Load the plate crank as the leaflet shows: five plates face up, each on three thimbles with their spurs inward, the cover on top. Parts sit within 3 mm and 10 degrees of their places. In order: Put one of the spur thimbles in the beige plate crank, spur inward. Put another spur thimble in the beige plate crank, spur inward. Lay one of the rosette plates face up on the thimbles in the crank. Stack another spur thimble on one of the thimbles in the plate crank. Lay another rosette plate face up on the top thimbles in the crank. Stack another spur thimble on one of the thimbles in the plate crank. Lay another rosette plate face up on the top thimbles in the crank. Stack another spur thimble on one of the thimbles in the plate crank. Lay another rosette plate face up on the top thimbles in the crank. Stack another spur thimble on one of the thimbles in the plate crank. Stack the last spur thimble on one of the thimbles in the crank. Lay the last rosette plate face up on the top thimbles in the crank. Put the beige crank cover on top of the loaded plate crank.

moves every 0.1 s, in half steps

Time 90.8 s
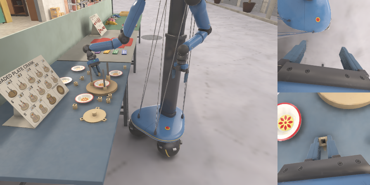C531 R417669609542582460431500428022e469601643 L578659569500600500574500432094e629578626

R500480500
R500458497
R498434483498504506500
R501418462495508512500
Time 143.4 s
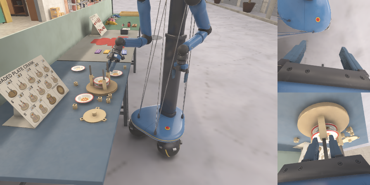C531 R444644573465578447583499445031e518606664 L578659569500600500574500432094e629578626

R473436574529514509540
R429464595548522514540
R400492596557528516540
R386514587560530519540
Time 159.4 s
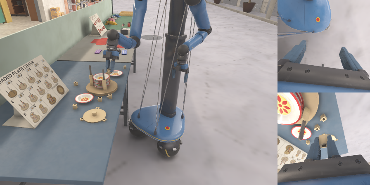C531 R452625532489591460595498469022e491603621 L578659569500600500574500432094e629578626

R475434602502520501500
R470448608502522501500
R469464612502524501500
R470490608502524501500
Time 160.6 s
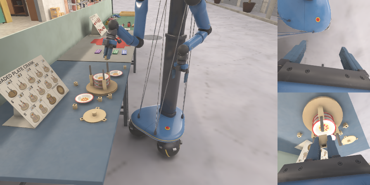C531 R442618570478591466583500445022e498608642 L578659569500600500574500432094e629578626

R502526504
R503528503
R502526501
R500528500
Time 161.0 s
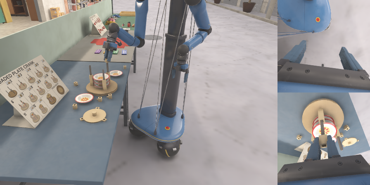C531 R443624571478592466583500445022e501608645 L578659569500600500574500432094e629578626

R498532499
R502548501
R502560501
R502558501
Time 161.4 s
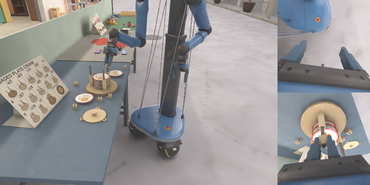C531 R442635570478591466583499445022e504608648 L578659569500600500574500432094e629578626

R502546501
R502532501
R500522503502500501514
R500510503502502501509
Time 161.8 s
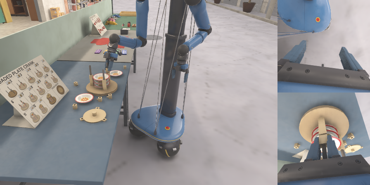C531 R442643570477591466583500445022e505608650 L578659569500600500574500432094e629578626

R502502501
hold
hold
hold
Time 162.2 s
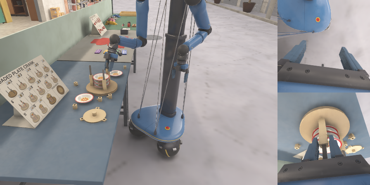C531 R443643571477591467583500444031e506608650 L578659569500600500574500432094e629578626

hold
R498500499
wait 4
R503482505
R508462512
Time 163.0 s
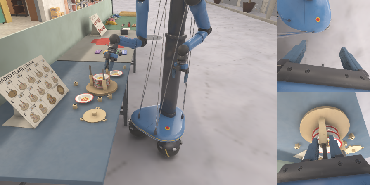C531 R443642571477591467583500444031e506608650 L578659569500600500574500432094e629578626

R513436519500498500500
R517418532504496501504
R528436570519488503500
R537470603535480505500
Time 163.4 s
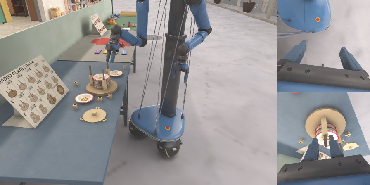C531 R447627580477593471585504448031e507608651 L578659569500600500574500432094e629578626

R540502621543474507500
R539522628547472506500
R536538629547470503500
R534548625547470500500
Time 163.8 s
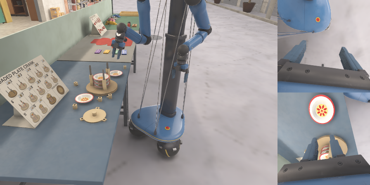C531 R454629603477597494592520468035e517606663 L578659569500600500574500432094e629578626

R534556622551472495500
R534562619552472491500
R535566617554472482500
R536566613555474478500
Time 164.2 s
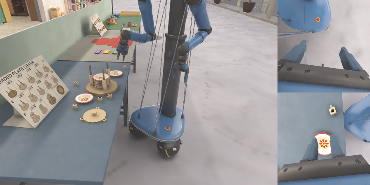C531 R463644632481594529598520500035e527601674 L578659569500600500574500432094e629578626

R532568602552478475500
R528566585545482477500
R518556554530488486500
R510544526514494493500
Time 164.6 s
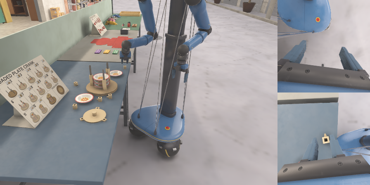C531 R468658650489583555598502517035e530600675 L578659569500600500574500432094e629578626

R504524508505498497500
hold
hold
hold
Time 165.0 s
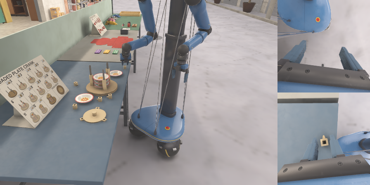C531 R469661651489582557598500518035e530600675 L578659569500600500574500432094e629578626

hold
R498514499
R498528499
R500532500
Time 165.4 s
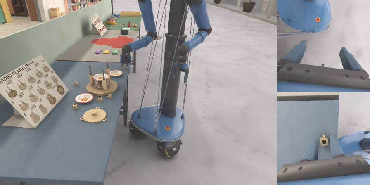C531 R469665651489582557598500518035e529601674 L578659569500600500574500432094e629578626

R500528500497500500500
R500520500
R500512500500500500500
hold
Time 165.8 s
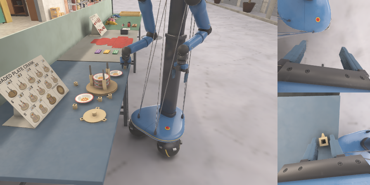C531 R469669651489582556598500518035e529601674 L578659569500600500574500432094e629578626

hold
R500500500500500500481
hold
hold
hold
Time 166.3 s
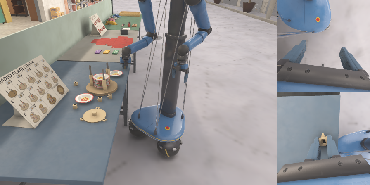C531 R469669651489582556598500518022e529601674 L578659569500600500574500432094e629578626

hold
hold
R500500500500500500493
R500500500500500500504
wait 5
R500482500
R500466500
R502458501
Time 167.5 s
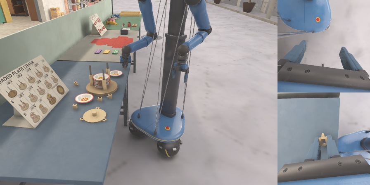C531 R469665651489582556598500518022e529601674 L578659569500600500574500432094e629578626

R502460501
R500476500
hold
hold
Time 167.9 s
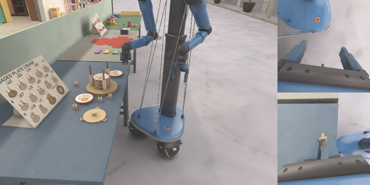C531 R469660651489582556598500518022e530600675 L578659569500600500574500432094e629578626

hold
B502503498
B504507495
B507513491
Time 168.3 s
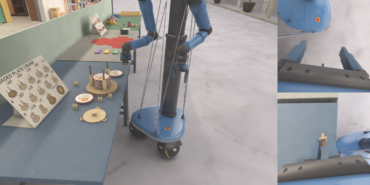C531 R469660650490582556599500517022e531600674 L578659567500600500573500432094e629578624

B510518487
B514523483
B517527479
B519532476
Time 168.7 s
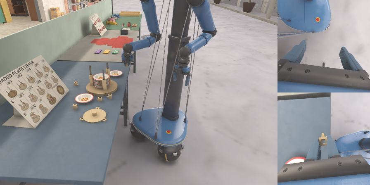C531 R475660643493582557599500512022e536600664 L578659554500600500569500428094e632578609

B521536473
B524540469
B527543466
B529547464
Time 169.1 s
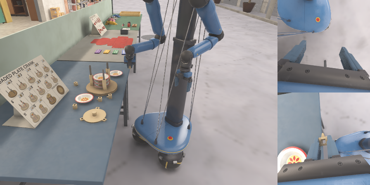C531 R482660630499582557600500502022e545600647 L576659532500600500562500421094e636578583

B531551462
B533554460
B535555458
B536557456
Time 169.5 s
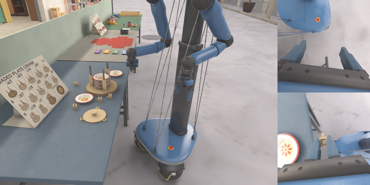C531 R490660612506582557599500489022e554600621 L571659503500600500551500414094e637578547

B537559454
B538561453
B539561453
B539562453
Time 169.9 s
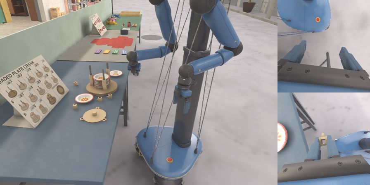C531 R496660592514582555597500475022e561600592 L561659471500600500538500408094e632578507

B539562453
B538561453
B538560453
B537559454
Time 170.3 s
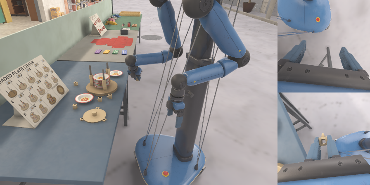C531 R499660570522582553592500462022e563600560 L546659442500600500525500403094e621578466

B536558456
B534556458
B533553459
B531550461
